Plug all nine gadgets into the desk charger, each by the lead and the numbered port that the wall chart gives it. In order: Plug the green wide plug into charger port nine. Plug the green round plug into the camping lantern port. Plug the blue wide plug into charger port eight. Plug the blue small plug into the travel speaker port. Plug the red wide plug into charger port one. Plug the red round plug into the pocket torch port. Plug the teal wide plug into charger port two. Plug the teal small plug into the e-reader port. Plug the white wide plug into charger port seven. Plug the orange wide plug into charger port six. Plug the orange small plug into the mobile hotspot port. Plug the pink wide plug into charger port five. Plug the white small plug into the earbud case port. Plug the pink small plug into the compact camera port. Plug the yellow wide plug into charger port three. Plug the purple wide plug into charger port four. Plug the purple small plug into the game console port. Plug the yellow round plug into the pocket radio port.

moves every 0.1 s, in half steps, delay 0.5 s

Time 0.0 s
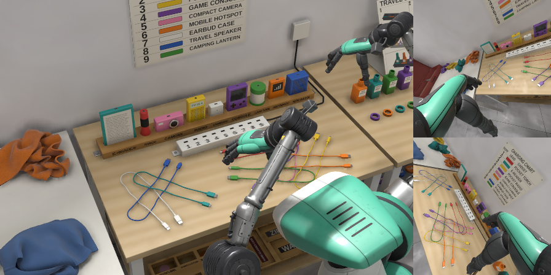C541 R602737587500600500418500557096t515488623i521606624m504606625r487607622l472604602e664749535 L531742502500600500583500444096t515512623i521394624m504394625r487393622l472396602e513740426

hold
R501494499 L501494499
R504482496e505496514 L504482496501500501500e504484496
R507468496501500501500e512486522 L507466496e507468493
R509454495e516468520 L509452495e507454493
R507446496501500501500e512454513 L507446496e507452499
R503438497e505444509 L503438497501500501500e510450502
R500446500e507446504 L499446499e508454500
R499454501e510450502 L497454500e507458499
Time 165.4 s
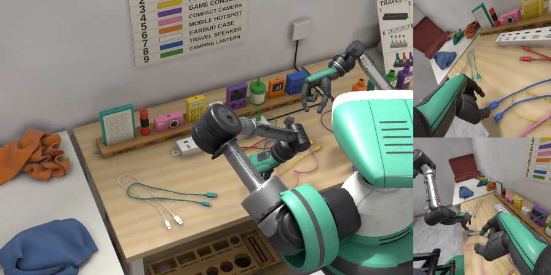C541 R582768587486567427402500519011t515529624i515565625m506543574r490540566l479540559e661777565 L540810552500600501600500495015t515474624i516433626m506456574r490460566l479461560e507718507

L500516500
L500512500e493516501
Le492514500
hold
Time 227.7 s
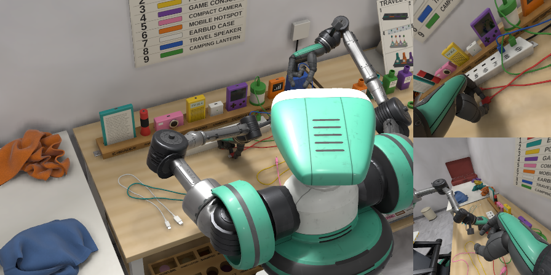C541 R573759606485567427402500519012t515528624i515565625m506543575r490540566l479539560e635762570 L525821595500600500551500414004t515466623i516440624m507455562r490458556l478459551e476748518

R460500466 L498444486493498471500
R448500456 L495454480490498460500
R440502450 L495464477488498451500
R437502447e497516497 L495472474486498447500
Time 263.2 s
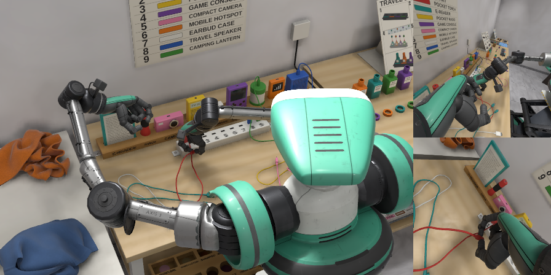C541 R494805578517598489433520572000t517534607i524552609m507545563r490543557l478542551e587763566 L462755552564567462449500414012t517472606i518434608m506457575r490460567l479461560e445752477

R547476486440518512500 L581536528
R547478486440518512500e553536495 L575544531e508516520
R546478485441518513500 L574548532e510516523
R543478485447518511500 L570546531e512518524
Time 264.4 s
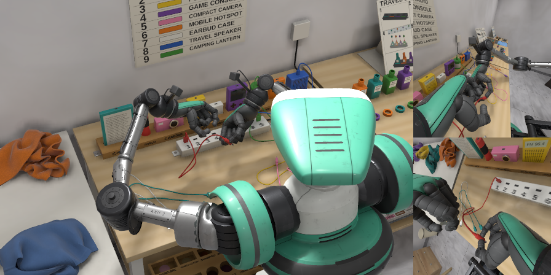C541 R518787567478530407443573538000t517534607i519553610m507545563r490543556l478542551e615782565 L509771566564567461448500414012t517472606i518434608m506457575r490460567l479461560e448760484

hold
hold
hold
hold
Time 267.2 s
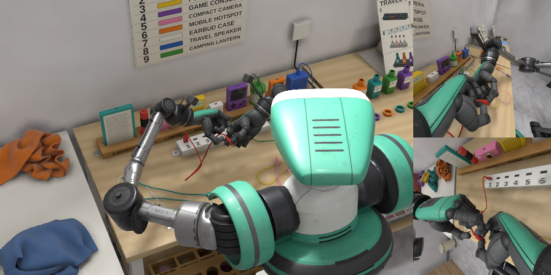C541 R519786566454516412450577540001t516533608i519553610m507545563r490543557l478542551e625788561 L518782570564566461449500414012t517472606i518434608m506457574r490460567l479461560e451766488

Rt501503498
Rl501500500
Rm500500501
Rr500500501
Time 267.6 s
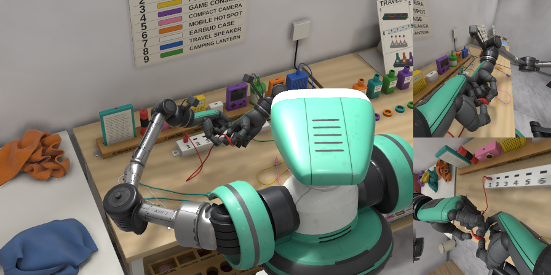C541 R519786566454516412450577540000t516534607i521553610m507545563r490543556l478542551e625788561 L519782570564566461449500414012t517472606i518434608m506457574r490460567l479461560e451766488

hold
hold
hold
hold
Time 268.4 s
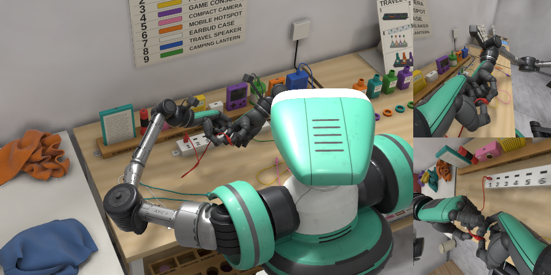C541 R519786566454516412450577540000t516534607i521553610m507545563r490543557l478542551e625788561 L519782570564566461449500414012t517472606i518434608m506457574r490460567l479461560e451766488

L500500500501500501500i501505500
Lt501498500i501505500
Lt500497500i500505500
Lt500496500i500505500
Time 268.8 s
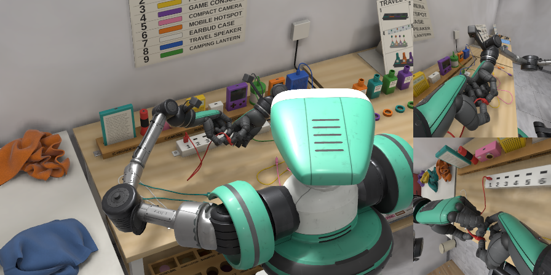C541 R519786566454516412450577540000t516534607i521553610m507545563r490543557l478542551e625788561 L519783570562570465450501413006t517469606i518438608m506457574r490460567l479461560e450765487

R501498499500502500500 Li499500500
Lt500497500i500499500
Lt501499498i501504498m500500499r500500499l500500499
R500500500 Lt501495496i502509496m500500497r500500497l501500497
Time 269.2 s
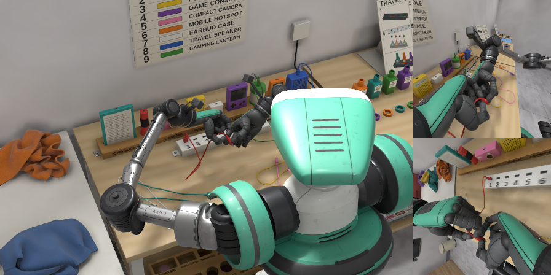C541 R519786566454516412450577540000t516534607i521553610m507545563r490543557l478542551e625788561 L518782570561573468451502413001t517466606i519443608m506457575r490460567l479461560e450764486

Lt501492495i502511494
Lm500500497r500500497l501499497
Rt501503498i499494496 Lt501490495i501511493m500500497r500500497l501500497
Rt500501499i499499499 Lm500500497r500500497l500500498
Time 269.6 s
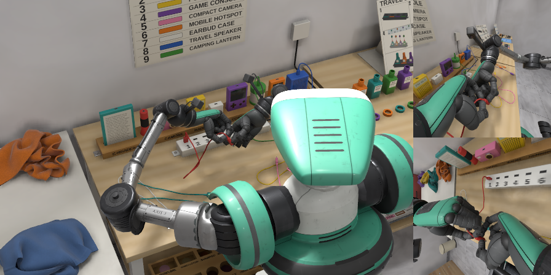C541 R519786566454516413451577540000t516534607i521553610m507545563r490543557l478542551e625788561 L519782570561573467451502413000t517463607i519445608m506456575r490460567l479461560e450764486

Rt500499500i500501500 Li501512493m500500497r500500497l500500498
Rt500498500i501501500 Lm500500497r500499497l500500498
Rt500497500i501502500
Rt500497500i501503500 Lt501489494m500500497r500499497l500499498
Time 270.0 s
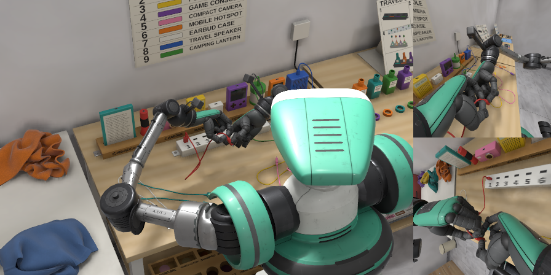C541 R519786566454516413451577540000t516534607i521553610m507545563r490543557l478542551e625788561 L519782570561573468451502413000t518463606i520447608m506456572r490460563l479461557e450764486

Rt501494499i500509499m500499503r500500502l500499502
Rt501495500i498510499m500500506r500500504 Li502512492m500500497r500499498
Rt502499500i498507499m500500506r500500504l501498505 Lm500499498r500499499l500499499
Rt501503500i497502499m499500506r500498505l500499503
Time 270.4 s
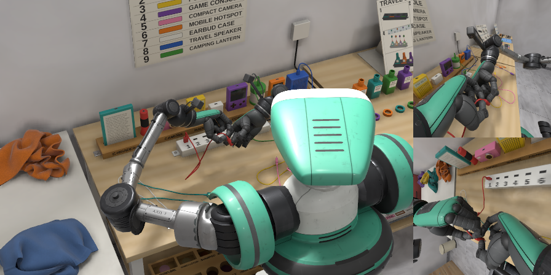C541 R519786566454516413451577540002t515532607i521554610m507545563r490543557l478542551e625788561 L519782570561573467451502413000t518463606i520447609m506456568r490460560l479460554e450764486

Ri498500499m499499505r500499503l500500503
Rr500500502l500500502 Lr500499499
Rm500500502r500500502
Rl500500502
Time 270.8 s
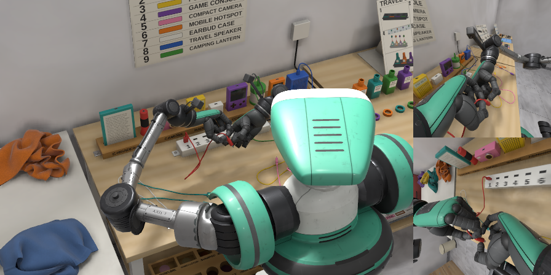C541 R519786566454516413451577540012t516526607i521562609m507544567r490543559l478541553e625788561 L519782570561573467451502413000t517463606i519447609m506456565r490459557l478459552e450764486

hold
R504502502r500499501l501500501
R510504505
R518506508r500499501l501499500
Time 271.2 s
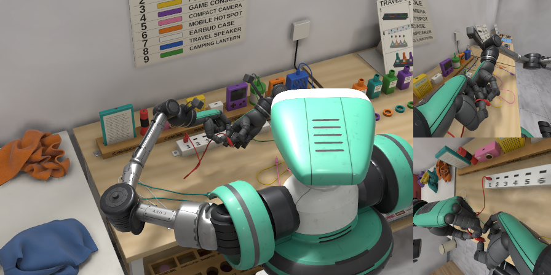C541 R519786566454516413451577540010t517529607i518565608m506543574r490541564l478540558e625788561 L519782570561573468451502413000t517463606i519447609m506455563r490457556l478459551e450764486

R528508515l500499501 L497498500500498500500
R537508528 L486494505500494506500
R541504541501498501500 L468490516500486511500
R535498549505494506500 L445482529499478520500
R524496549511488509500 L423474541500470527500
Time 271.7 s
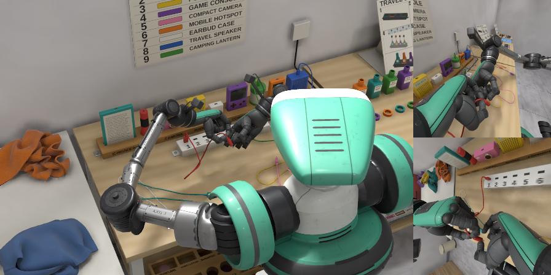C541 R520787567454516413451577540010t517530607i518565608m506544574r490540566l479540559e626788560 L518782570561573468451502413000t517463606i519447609m506455563r490457556l478459551e450764486

R504492540518482513500 L405466550502462534500
R485490528525478518500 L393464556503456538500
R471488519529474522500 L387462558503454541500e498444510
R464490514530470524500 L389462560503454541500
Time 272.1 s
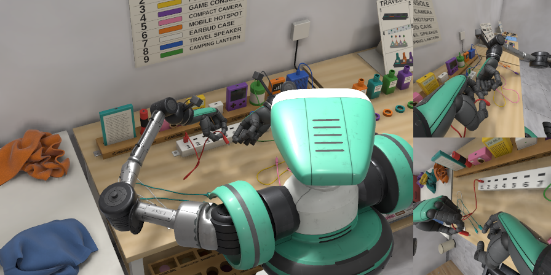C541 R527788573454516413450576540010t517530607i518565608m506544574r490540566l478539560e630788560 L514781572559576471457499410000t517463606i519447609m506455563r490457556l478459551e449762485

R461490511532470522500 L390462561501454543500
R461488511533472524500 L392464563501454543500
R463488510532472525500 L394468563501454540500
R464488509532470525500 L400474563501458537500
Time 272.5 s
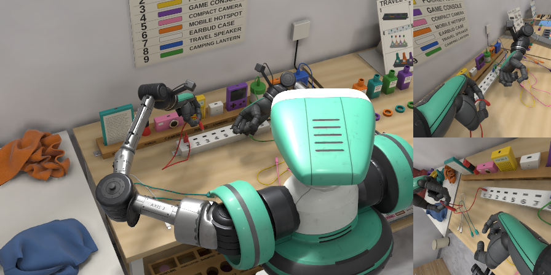C541 R528787581464524410437565543010t517530607i518565608m506544574r490540566l478539560e626785562 L494775583545588486483493402000t517463606i519447609m506455563r490457556l478459551e448754486

R461488509533470524500 L414484566502466531500e540466555
R461488509533472524500 L428498567501476524500
R463488510532472525500 L448514562501486516500
R467490509530472524500 L467528553
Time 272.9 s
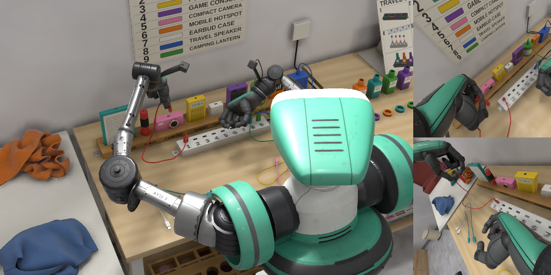C541 R520786584477539411419543539010t517530607i518565608m506544574r490540566l478539560e615782565 L471769596521598497517494402000t517463606i519447609m506455563r490457556l478459551e450744491

R469488507528474521500 L482534539501498504500
R474490505523480516500 L491532525
R481492504517486512500 L497524511
R490496501511490509500 L500514503
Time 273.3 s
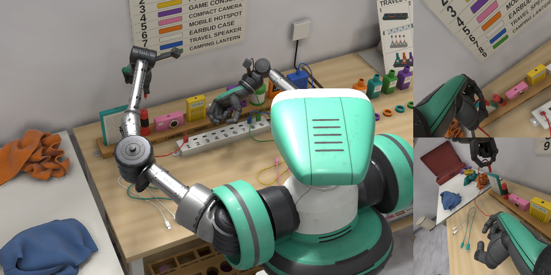C541 R513784586488556418406520528010t517530607i518565608m506544574r490540566l478539560e604777567 L453766610503600500539499408000t517463606i519447609m506455563r490457556l478459551e458738502

R494496500
hold
hold
hold
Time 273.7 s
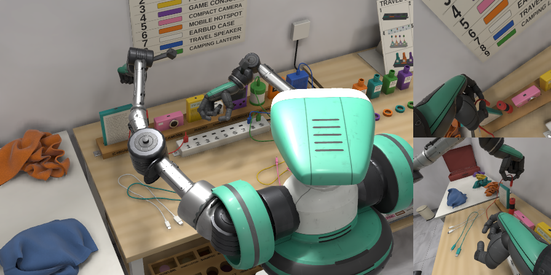C541 R507783588492568427401503514010t517530607i518565608m506544574r490540566l478539560e595771567 L449772617501600500540500408000t517463606i519447609m506455563r490457556l478459551e465739510

L501504499503500500500
L503510500504500499500
L503518500506500497500
L504522502507500496500
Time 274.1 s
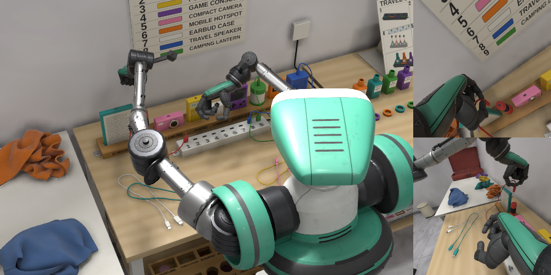C541 R506782588493571430401500510010t517530607i518565608m506544574r490540566l478539560e593769567 L449774617501600501540500408000t517463606i519447609m506455563r490457556l478459551e465740510

L504530502510500496500
L506532503510500496500
L504528502509500497500
L504522502
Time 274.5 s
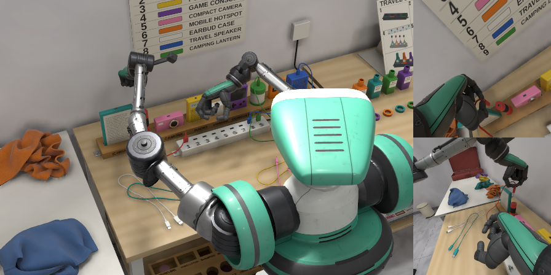C541 R506782588493571430401500510010t517530607i518565608m506544574r490540566l478539560e593769567 L450775617501600503540502408000t517463606i519447609m506455563r490457556l478459551e464741509

L501514501
L500508500501500499500
hold
hold
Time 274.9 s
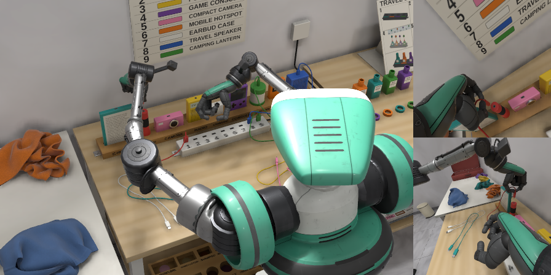C541 R506782588493571429401500510010t517530607i518565608m506544574r490540566l478539560e593769567 L451781618504600509540507409000t517463606i519447609m506455563r490457556l478459551e461745506

hold
hold
hold
L501502499
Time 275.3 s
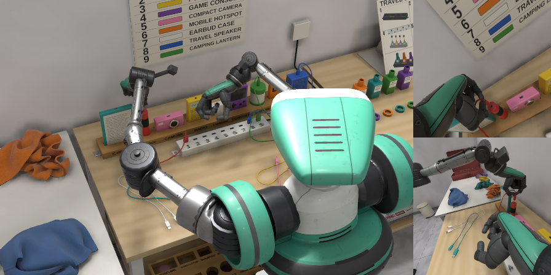C541 R506782588493571429401500510010t517530607i518565608m506544574r490540566l478539560e593769567 L451784618504599511540508409000t517463606i519447609m506455563r490457556l478459551e460747505

L500508497
L499510499
L500508500
L503506500
L501508499e499496501
L500512500
L499514499
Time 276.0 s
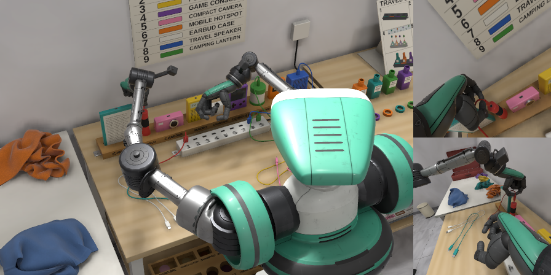C541 R506782588493571429401500510010t517530607i518565608m506544574r490540566l478539560e593769567 L451785618504599511540508409000t517463606i519447609m506455563r490457556l478459551e460748505

L501514499
hold
hold
L500510500497500500500
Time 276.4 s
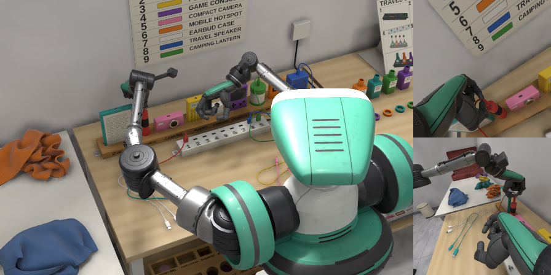C541 R506782588493571429401500510010t517530607i518565608m506544574r490540566l478539560e593769567 L451787618504599511540508409000t517463606i519447609m506455563r490457556l478459551e460748505

hold
hold
L497512500499500499500t502488494m500500499
L497514500500500497500i503513492
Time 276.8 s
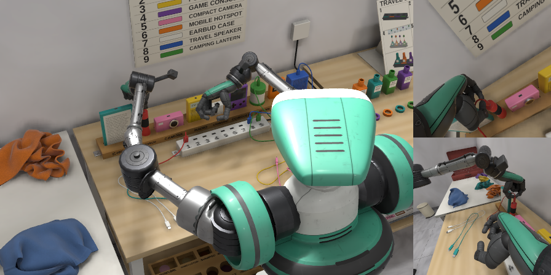C541 R506782588493571430401500510010t517530607i518565608m506544574r490540566l478539560e593769567 L451787618504599511540509409000t517463606i519447608m506455563r490457556l478459551e460748505

L499518499
L499522499499500499500
L500526500
L500528500
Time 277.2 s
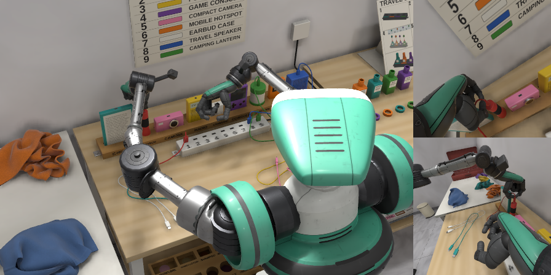C541 R506782588493571430401500510010t517530607i518565608m506544574r490540566l478539560e593769567 L451788618504599511540508409000t517463606i519447608m506455563r490457556l478459551e460748505

L500530500
L497530500
hold
hold
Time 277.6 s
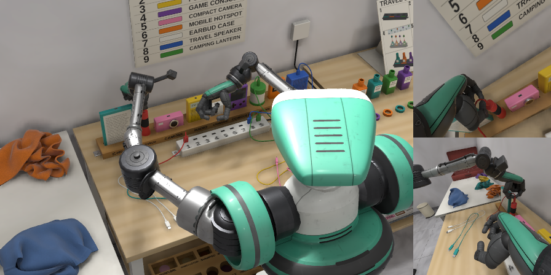C541 R506782588493571430401500510010t517530607i518565608m506544574r490540566l478539560e593769567 L451788618506599512540508409000t518463606i519447608m506455562r490457556l478459551e460749505

hold
L497518500
L497508497
hold
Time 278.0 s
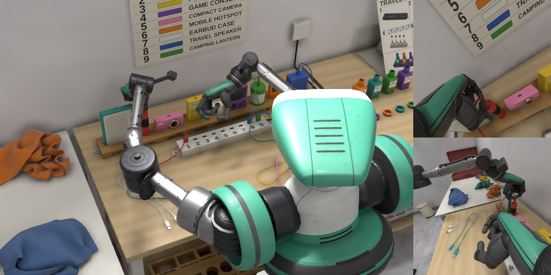C541 R507782588493571430401500510010t517530607i518565608m506544574r490540566l478539560e593769567 L451789618506599512540509409000t518464606i519447608m506455562r490457556l478459551e460749505

L499508499
L499514499
R500500500 L499520499
L499524499
L499528499
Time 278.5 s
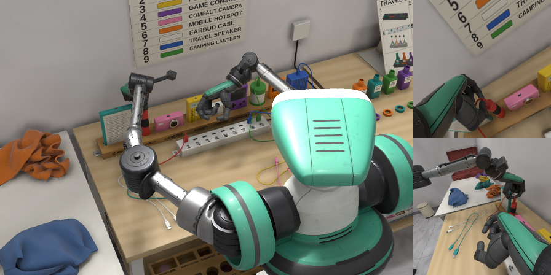C541 R506782588493571429401500510010t517530607i518565608m506544574r490540566l478539560e593769567 L451789618506599511540508409000t518464606i519448608m506455562r490457556l478459551e460749505

L497532500
L497532500
hold
L497532500
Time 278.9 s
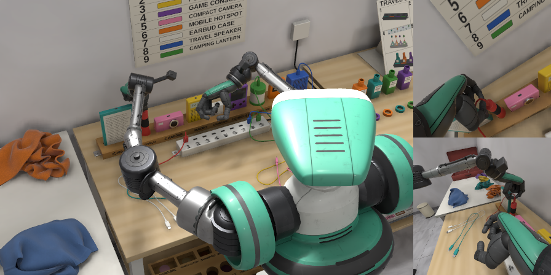C541 R506782588493571430401500510010t517530607i518565608m506544574r490540566l478539560e593769567 L451789618506599512540508409000t518464606i519448608m506455562r490457556l478459551e460749505

hold
hold
L497520500
L497510500
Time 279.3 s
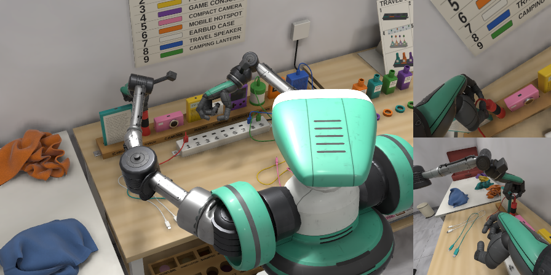C541 R507782588492571430401500510010t517530607i518565608m506544574r490540566l478539560e593769567 L451789618506599512540509409000t518464606i519448608m506455562r490457556l478459551e460750505

L497508500
hold
L499514499
L500520500
L500526500
L497530500
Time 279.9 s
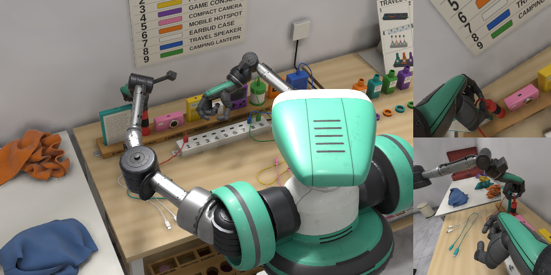C541 R506782588493571430401500510010t517530607i518565608m506544574r490540566l478539560e593770567 L451789618506599511540508409000t518464606i519448608m506455562r490457556l478459551e460749505

L497532500
L497536500
hold
hold
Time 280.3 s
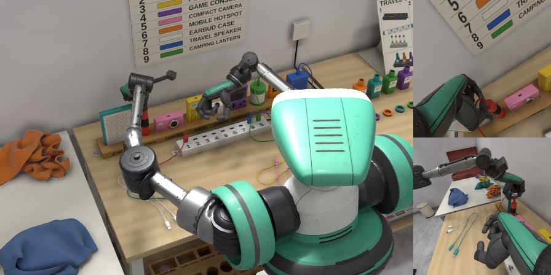C541 R506782588493571430401500510010t517530607i518565608m506544574r490540566l478539560e593769567 L451789618506599511540508409000t518464606i519448608m506455562r490457556l478459551e460749505

hold
L499516499i502512493
L499506499t501492496i502506495m500500502r500501502l500500501
L500504500t500501500i499495499m500501506r500502506l500501503
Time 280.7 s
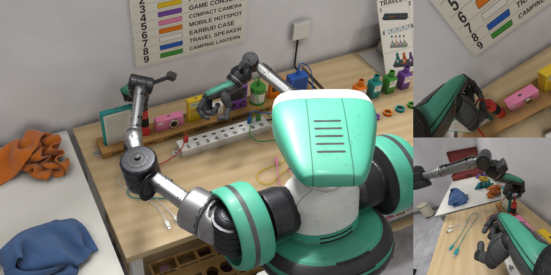C541 R507782588492571430401500510010t517530607i518565608m506544574r490540566l478539560e593769567 L451790618506599512540509409000t518464606i519448608m506455562r490457556l478459551e460750505

L500502500t499507501i498488500m500503509l501502507
L500494500t499509503i497487501m500501508
L500484500t499509503m500499506r500500502
L500472500t500503500i499497500r500500502l500500502
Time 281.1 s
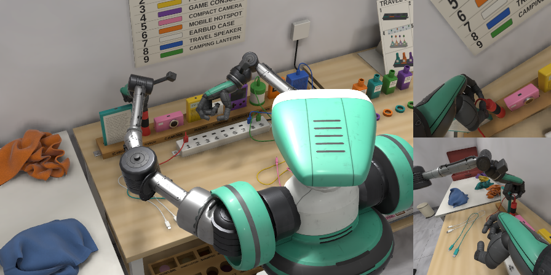C541 R506782588493571430401500510010t517530607i518565608m506544574r490540566l478539560e593769567 L451790618506599511540508409000t518464606i520447608m506455562r490457556l478459551e460750505

L500468500t500500499r500500502e501480501
L500466500i500501500r500500502
L501468499r500500502
L501480499r500500502
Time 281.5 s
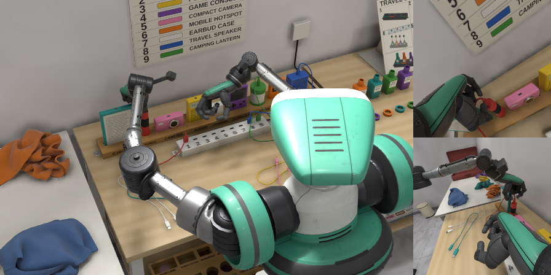C541 R506782588493571430401500510010t517530607i518565608m506544574r490540566l478539560e593769567 L450789618506599510540507409009t517471607i518435608m506457572r490459562l479461558e460750505

hold
hold
hold
L505492487
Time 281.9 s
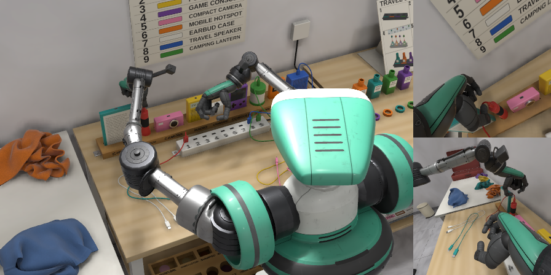C541 R506782588493571430401500510010t517530607i518565608m506544574r490540566l478539560e593769567 L450783618506599511540507409012t517472607i517434608m506456574r490460564l478461559e460746505

L511484474
L519474453
L529470435499500501500
L539476412494500503500e455488428
L545486396491500503500e456488421
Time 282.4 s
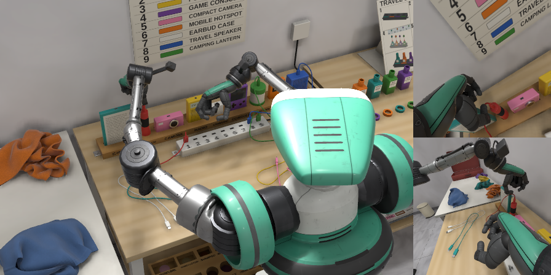C541 R506782588493571429401500510010t517530607i518565608m506544574r490540566l478539560e593769567 L451781618506599510540507409012t517472607i518434608m506456574r490460566l478461559e460745505

L549502386490500504500e460494419
L551514384490500504500e469500425
L546522394489500502500e476504433
L539518409489500502500e482504443
